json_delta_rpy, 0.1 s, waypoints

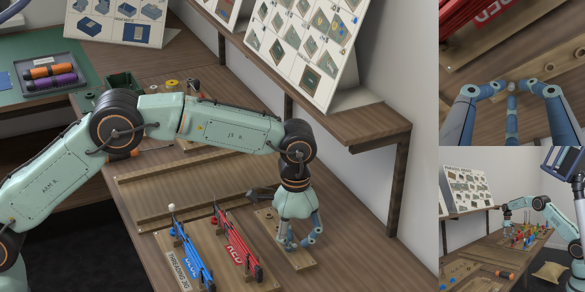R 583 -190 27, 0 -1 -100, 85 52 0, 25, tips 0 -20 146, 18 11 146, -18 10 146. Base. Camera 73 -1149 952, 29 80 -53, 93 -36 -4

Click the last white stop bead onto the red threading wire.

{"arm": {"position": {"x": 0.0, "y": 0.0, "z": -7.0}, "rotation": {"roll": 0.0, "pitch": -0.1, "yaw": -0.5}, "thumb": {"thumb_x": 0.0, "thumb_y": -0.4, "thumb_z": -0.7}, "index": {"index_x": 0.6, "index_y": 0.2, "index_z": -0.1}, "middle": {"middle_x": -0.4, "middle_y": -0.3, "middle_z": -0.6}}, "base": {"forward": 0.2, "left": -0.2, "turn_left": 0.0}}
